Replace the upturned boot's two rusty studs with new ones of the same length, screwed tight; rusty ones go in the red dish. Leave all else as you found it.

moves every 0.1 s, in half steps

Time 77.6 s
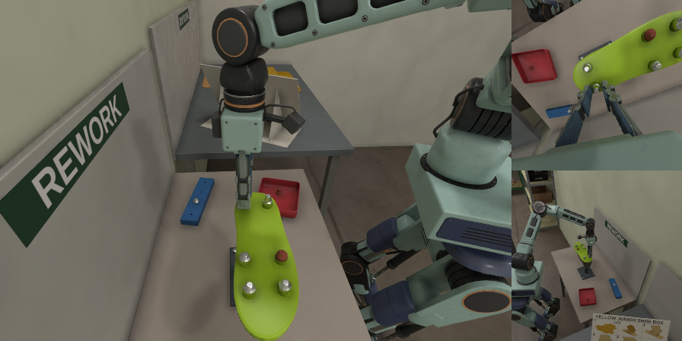C536 R494586350501600499504499400025e573492321

R500500500500390500500e503470532
R500500500500390500500
R500500500500390500500e500472535
R500500500500392500500
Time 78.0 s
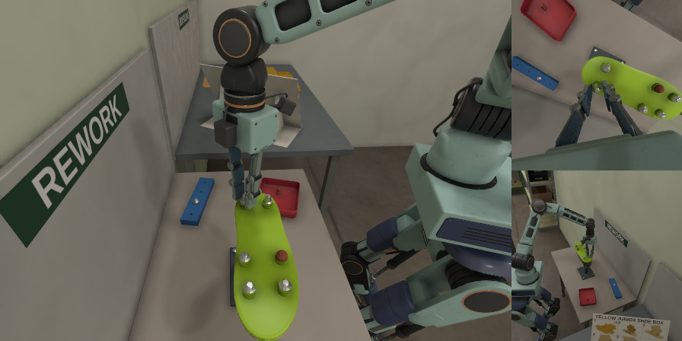C536 R494586350501600499577499436025e573485329

R500500500500392500500e500476535
R500500500500390500500
R500500500500392500500e498480534
R500500500500392500500
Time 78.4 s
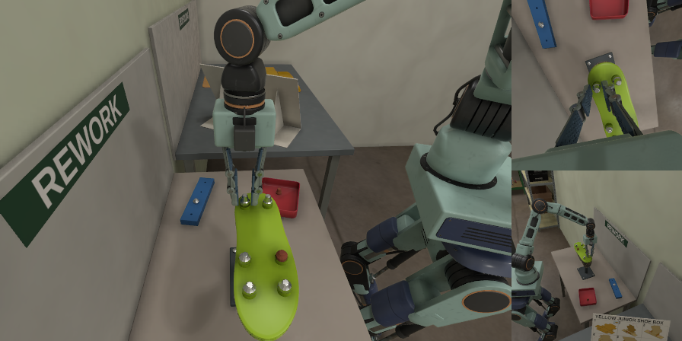C536 R495586350501600500599499514025e573480337

R500502500500390500500e498484531
R500500500500418500500
R500500500500464500500
hold
